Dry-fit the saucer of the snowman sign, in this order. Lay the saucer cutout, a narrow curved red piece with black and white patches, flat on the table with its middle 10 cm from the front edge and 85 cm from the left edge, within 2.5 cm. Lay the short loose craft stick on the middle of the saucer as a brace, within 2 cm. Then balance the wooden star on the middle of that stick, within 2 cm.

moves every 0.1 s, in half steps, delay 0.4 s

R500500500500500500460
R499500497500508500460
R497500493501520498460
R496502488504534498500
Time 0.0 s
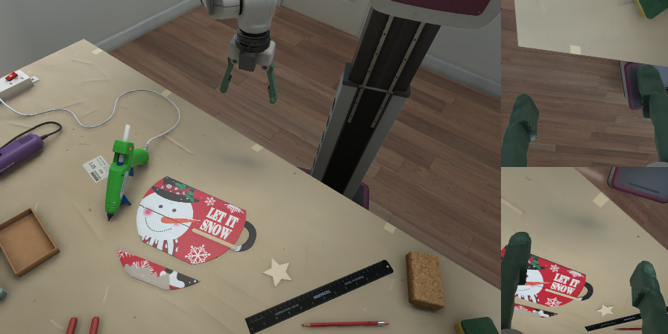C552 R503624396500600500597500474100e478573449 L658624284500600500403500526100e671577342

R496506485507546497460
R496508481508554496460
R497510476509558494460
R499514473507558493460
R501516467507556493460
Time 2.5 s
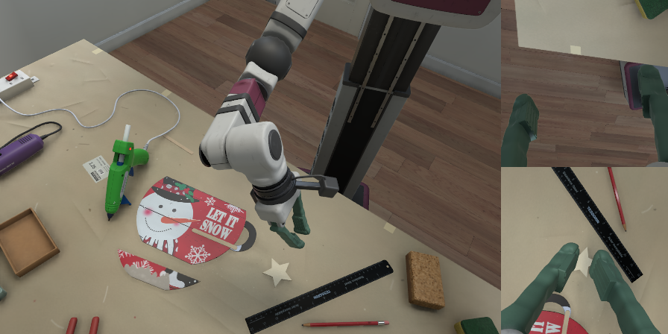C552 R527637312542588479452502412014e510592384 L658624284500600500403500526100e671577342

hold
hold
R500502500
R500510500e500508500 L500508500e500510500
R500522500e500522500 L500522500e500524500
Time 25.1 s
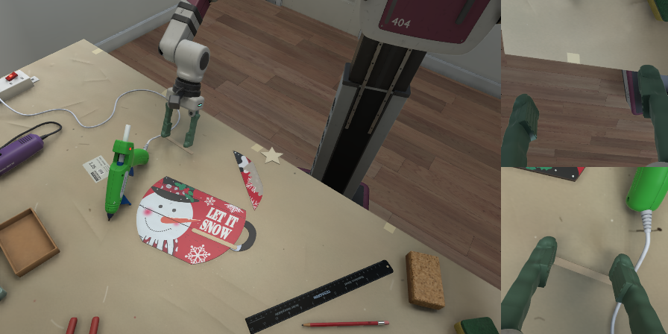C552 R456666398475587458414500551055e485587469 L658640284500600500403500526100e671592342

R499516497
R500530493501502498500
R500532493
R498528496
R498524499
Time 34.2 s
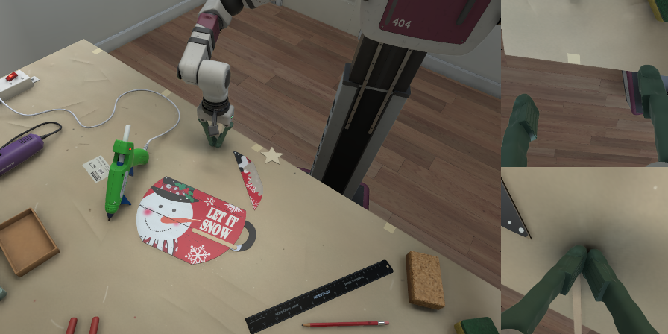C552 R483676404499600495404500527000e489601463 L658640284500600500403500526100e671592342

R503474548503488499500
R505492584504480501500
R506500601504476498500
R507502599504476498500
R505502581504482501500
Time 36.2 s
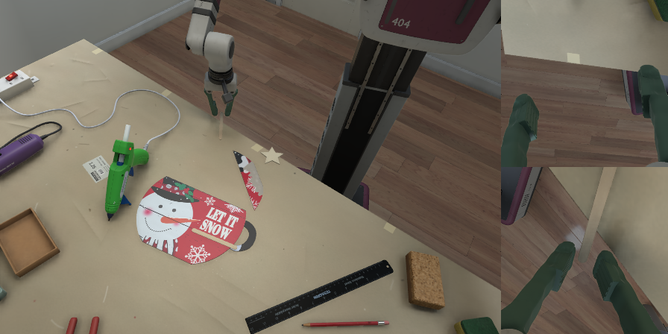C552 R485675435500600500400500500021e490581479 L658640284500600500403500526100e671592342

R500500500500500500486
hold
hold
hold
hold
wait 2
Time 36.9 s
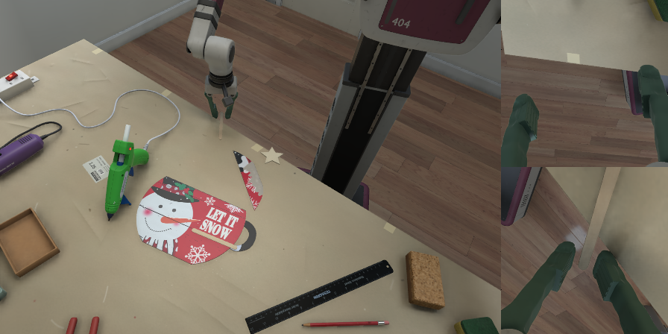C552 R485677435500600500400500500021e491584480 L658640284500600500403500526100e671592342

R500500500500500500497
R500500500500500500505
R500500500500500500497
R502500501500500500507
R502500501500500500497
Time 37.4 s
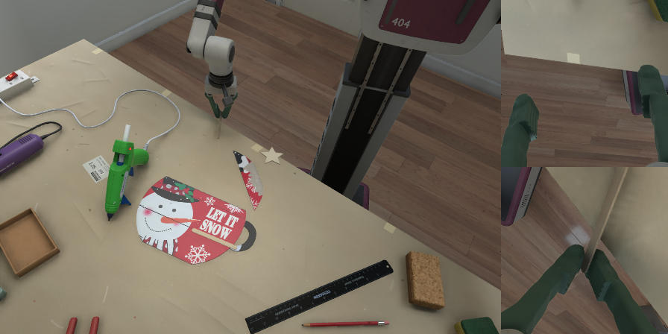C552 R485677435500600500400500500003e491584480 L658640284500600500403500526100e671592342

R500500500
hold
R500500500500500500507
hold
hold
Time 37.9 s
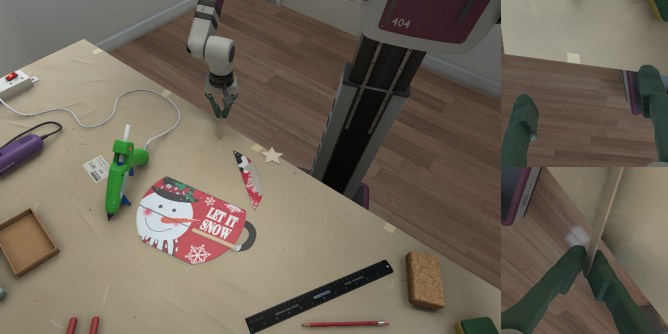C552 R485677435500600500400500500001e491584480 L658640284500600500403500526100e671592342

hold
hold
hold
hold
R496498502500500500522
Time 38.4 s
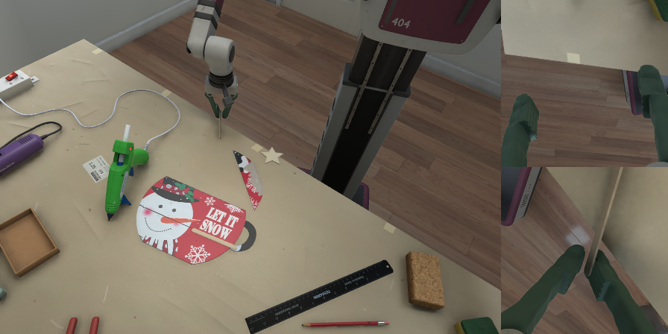C552 R485677435500600500400500500004e491584480 L658640284500600500403500526100e671592342

R495498504
hold
hold
hold
hold
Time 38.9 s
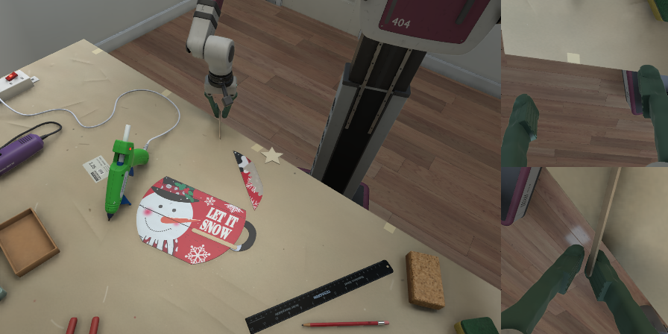C552 R485677435500600500400500500004e491584480 L658640284500600500403500526100e671592342

hold
hold
R500498500500500500482
hold
hold
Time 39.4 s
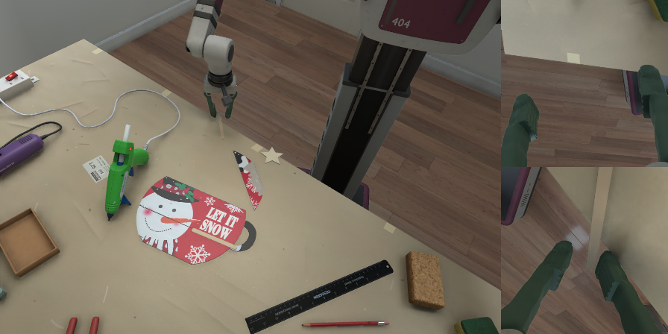C552 R485677435500600500400500500026e491583480 L658640284500600500403500526100e671592342

hold
hold
hold
hold
hold
hold
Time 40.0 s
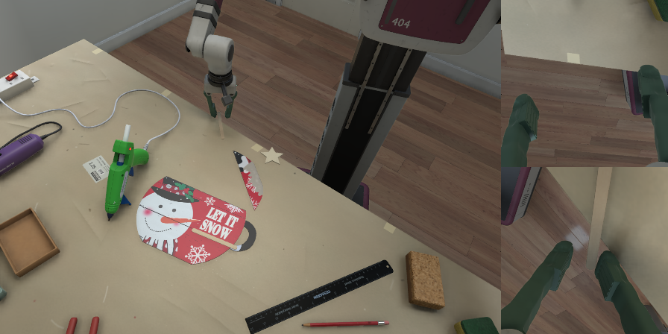C552 R485677435500600500400500500023e491583480 L658640284500600500403500526100e671592342

hold
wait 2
R507484490500506500500
R513468477500516500500
R525466457500530500500
R539470437500544500500
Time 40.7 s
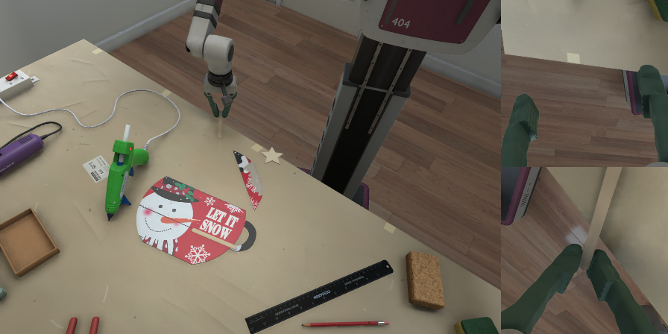C552 R485677435500600500400500500008e491583480 L658640284500600500403500526100e671592342

R544478426500550500500
R545488424500552500500
R545494424500554500500
R545496424501554498500
R546498423499554497500
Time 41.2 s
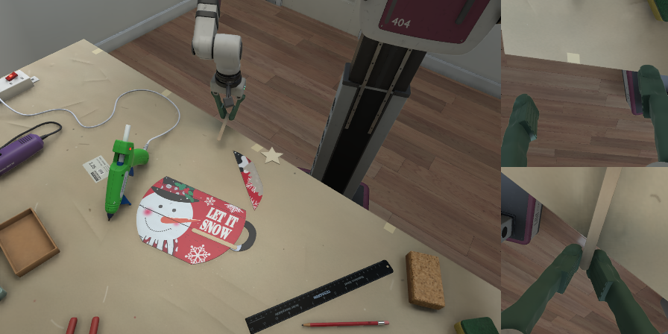C552 R491669424500600500404500527008e487582475 L658640284500600500403500526100e671592342

R546498423500554500500
R548500424500554500500
R547502425500552500500
R544508429500552500500
R542512432500548500500
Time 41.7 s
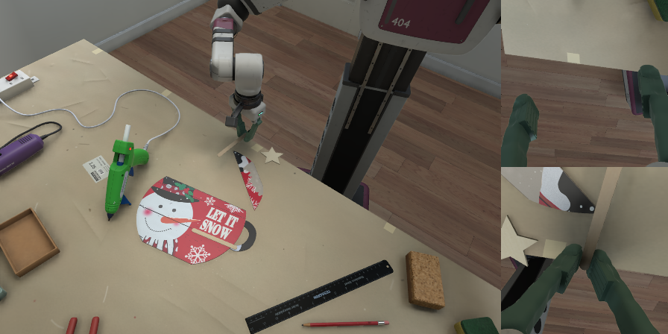C552 R504668402500600500430500571008e493606463 L658639284500600500403500526100e671592342

R534516443500538500500
R525516461500528500500
R513510482500514500500
hold
R500500500
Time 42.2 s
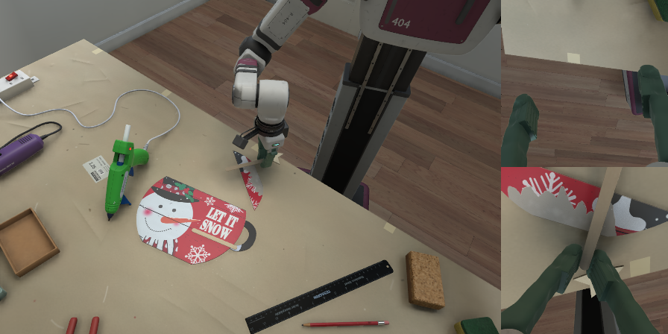C552 R516670382500600500471500596008e508626442 L658640284500600500403500526100e671592342

hold
R500500500
R502504501501500496500
R502508501500502493500
R500508500501500496500
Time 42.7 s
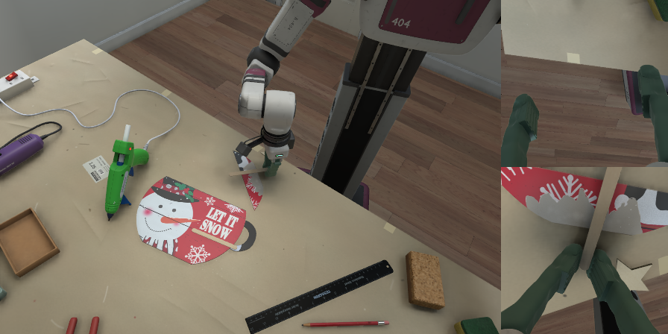C552 R519672378500600500480500598008e513630437 L658640284500600500403500526100e671592342

R501510503501500496500
R502510501
R500510500500500500512
R500506500
hold
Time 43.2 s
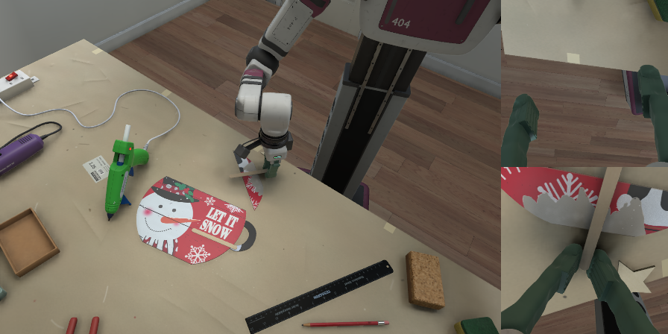C552 R519674378504600501480500598008e513630437 L658640284500600500403500526100e671592342

hold
hold
hold
hold
hold
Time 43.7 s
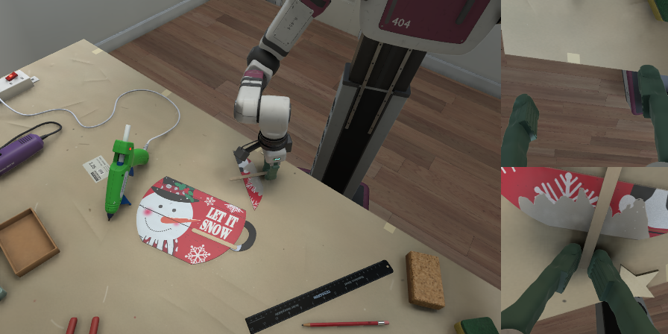C552 R519675378505600501481500598012e513630437 L658640284500600500403500526100e671592342

R499484504
R500470510500494500534
R505478525499476502500
R511494547501458503500
R516502557499448504500
R518502559498446503500
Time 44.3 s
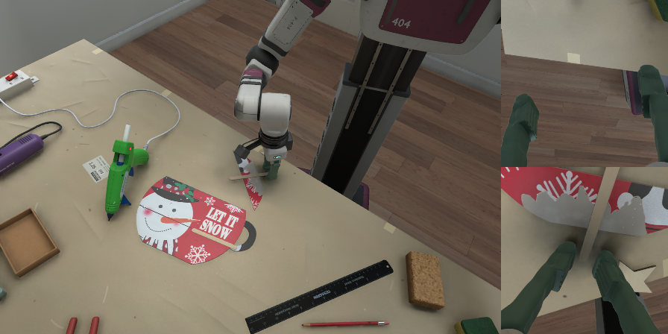C552 R519673379504600501480500598020e512629437 L658640284500600500403500526100e671592342

R520500555499448502500
R520498548499450502500
R517500539499460502500
R511500530500472500500
R506500516500484500500
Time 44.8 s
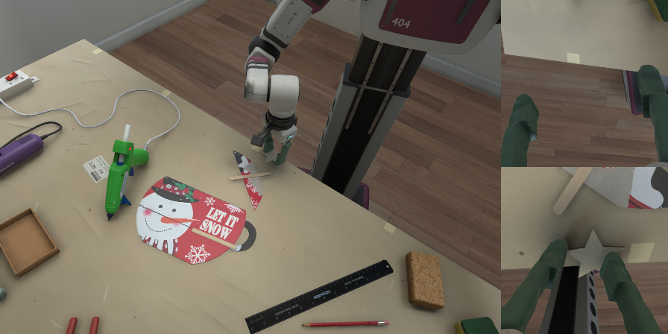C552 R523671392501600501441500581040e514629449 L658640284500600500403500526100e671592342

hold
hold
hold
R500512500
R500524500
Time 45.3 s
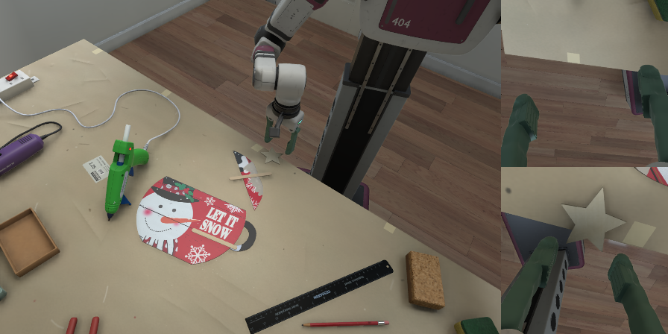C552 R526671400500600500420500560053e518627459 L658640284500600500403500526100e671592342

R500524500500502500500
R500520500
hold
R499504502
hold
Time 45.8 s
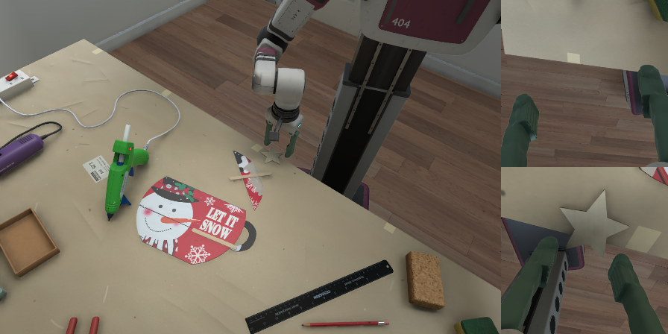C552 R526674400500600500421500561053e520628459 L658640284500600500403500526100e671592342

R500500500500500500478
hold
hold
hold
hold
hold
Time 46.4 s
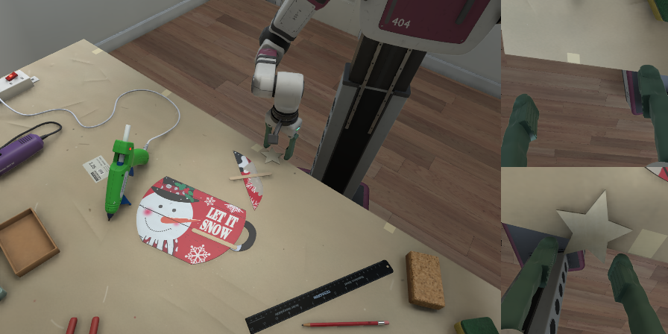C552 R526676400500600500421500561053e522628460 L658640284500600500403500526100e671592342

hold
hold
R500500500500500500490
hold
hold
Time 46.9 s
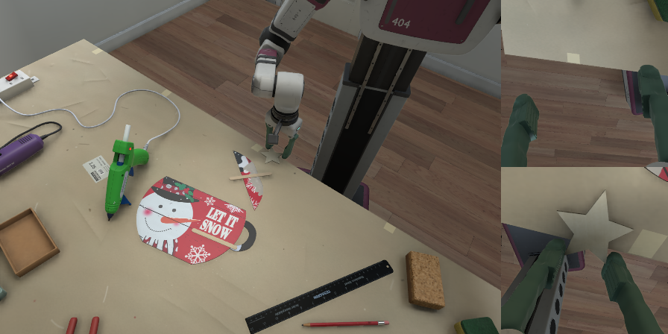C552 R526676400500600500421500561039e522628460 L658640284500600500403500526100e671592342

hold
hold
hold
R497482498500502500500
R494466491500508500500
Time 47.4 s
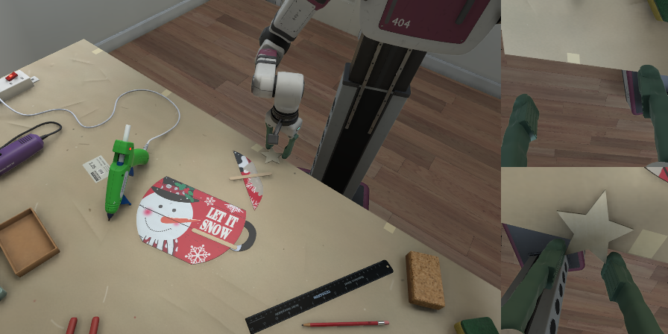C552 R526676400500600500421500561039e522628460 L658640284500600500403500526100e671592342

R480466476499522502500
R467472460499534502500
R462482449500542500500
R464492446500546500500
R471500446501546498500
R480506448501542498500
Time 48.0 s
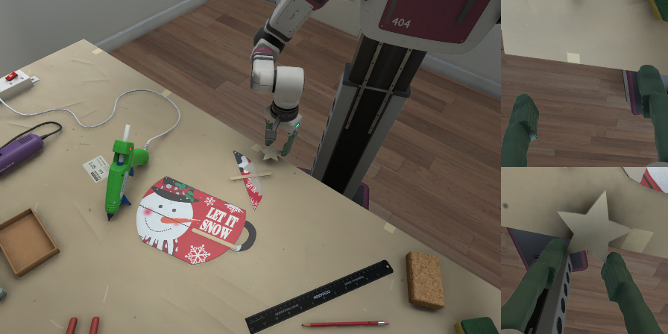C552 R524671398499600499426500568038e516627456 L658640284500600500403500526100e671592342

R491512457500532500500
R500516468499522502500
R503510482499512502500
hold
hold
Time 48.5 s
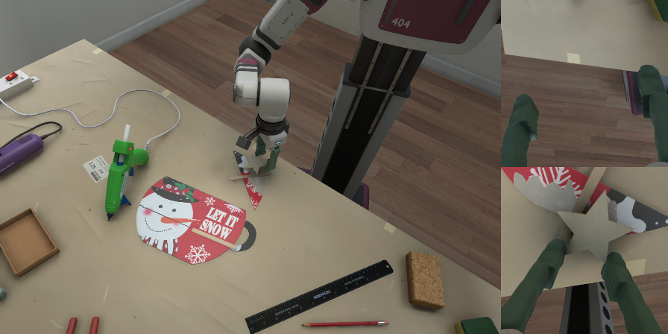C552 R516669383501600501461500592038e508627441 L658640284500600500403500526100e671592342

hold
R500500500
hold
R500506500501500496500
R502514501502500494500
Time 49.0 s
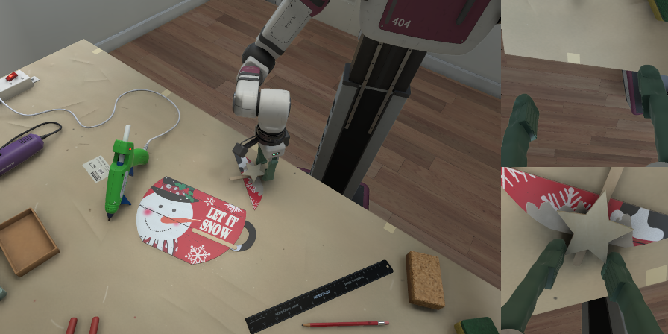C552 R516671379500600500471500596038e510628437 L658640284500600500403500526100e671592342

R502516501
R500514500498500499514
hold
R500502500500500500500
hold
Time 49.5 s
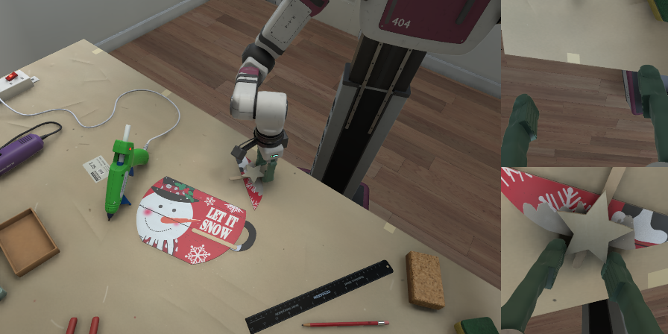C552 R516673379502600501471500596038e510628437 L658640284500600500403500526100e671592342

hold
hold
hold
hold
hold
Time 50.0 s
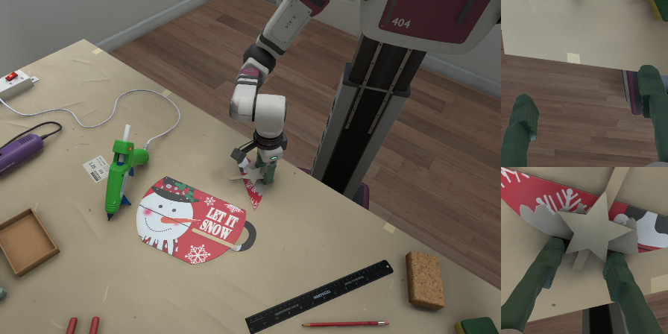C552 R516675379503600501470500596046e510628437 L658640284500600500403500526100e671592342

hold
R502480501
R498460503
R483446515
R467440531501500503500
R452444545499500504500
R442450552498500506500
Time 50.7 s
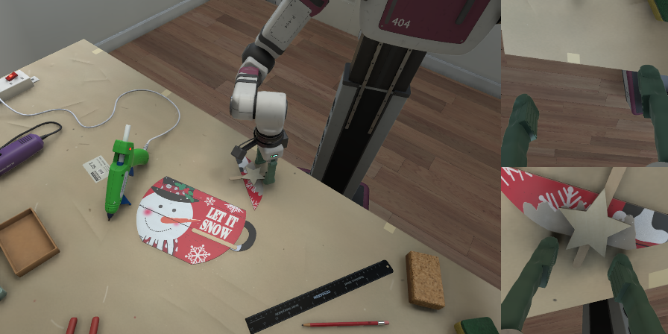C552 R516672379503600501471500596053e510628437 L658640284500600500403500526100e671592342

R441454554498500506500
R445458552499500504500
R456466543
R469476527499500502500
R484488513
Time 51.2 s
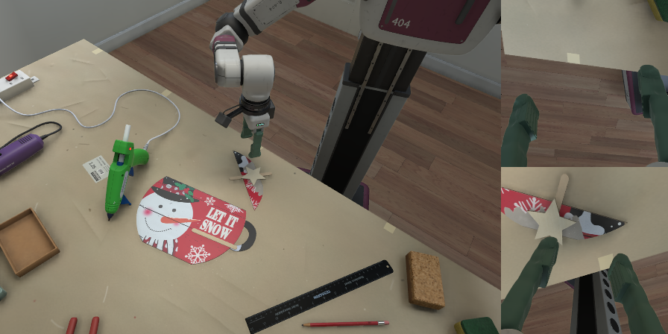C552 R504657389498600499470500596053e492614445 L658640284500600500403500526100e671592342

R495496504
hold
hold
hold
hold
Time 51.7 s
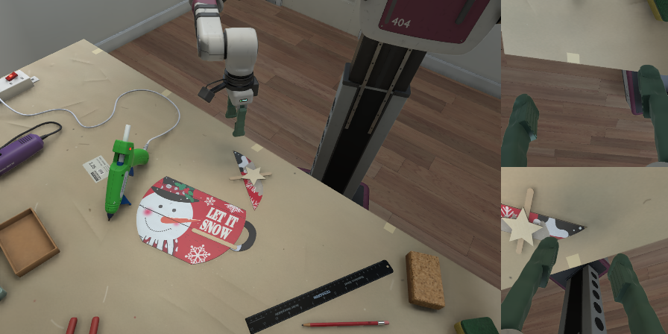C552 R495650397496600498470500596053e480591455 L658640284500600500403500526100e671592342

hold
hold
hold
hold
hold
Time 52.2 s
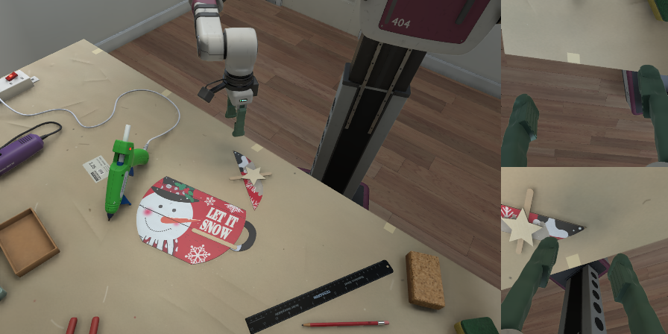C552 R495650397496600499470500596053e480590455 L658640284500600500403500526100e671592342

hold
hold
hold
hold
hold
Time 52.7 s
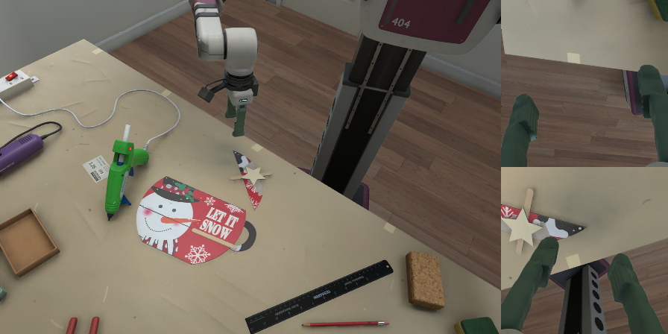C552 R495650397496600499470500596053e480590455 L658640284500600500403500526100e671592342

done
